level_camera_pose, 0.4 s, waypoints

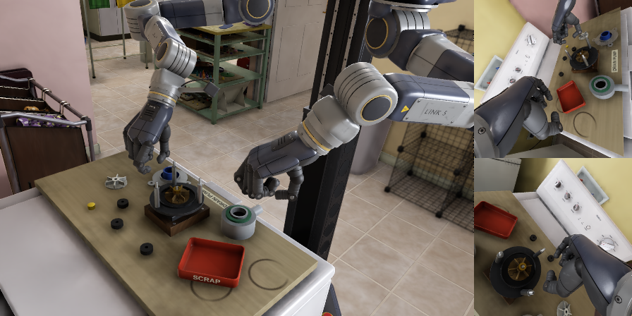R -147 425 680, 0 100 0, -41 -1 -91, 16, tips 17 25 106, 17 69 108, 6 43 74, -10 40 66, -22 39 59. L 76 373 519, 0 100 0, 100 0 -9, 15, tips 17 -26 106, 18 -67 107, 6 -44 74, -10 -40 66, -22 -39 60. Base. Camera 567, 4 49 87, 100 -7 0
R463606420500600500459499409016t500500500i500500500m500500500r500500500l500500500 L519593380500600500600500491015t500500500i500500500m500500500r500500500l500500500 B500500500

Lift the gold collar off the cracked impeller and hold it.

R474614419500600500470500405016t500499500i499500500 Ll501500500
